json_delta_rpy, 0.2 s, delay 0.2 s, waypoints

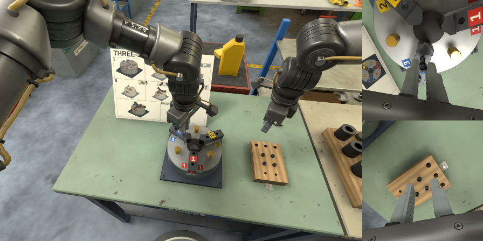R 479 -287 172, 0 0 -100, 86 -51 0, 25. L 482 -13 154, 1 0 -100, -78 62 -1, 12. Base. Camera 126 -1 647, 62 0 -78, -1 -100 0

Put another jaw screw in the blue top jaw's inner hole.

{"right": {"position": {"x": -0.1, "y": 0.3, "z": 0.1}, "rotation": {"roll": 0.4, "pitch": -0.5, "yaw": 0.0}}, "left": {"position": {"x": 0.3, "y": 0.0, "z": -6.3}, "rotation": {"roll": -0.1, "pitch": 0.6, "yaw": -0.1}, "grip": 0.00}, "base": {"forward": -0.1, "left": 0.0, "turn_left": 0.0}}
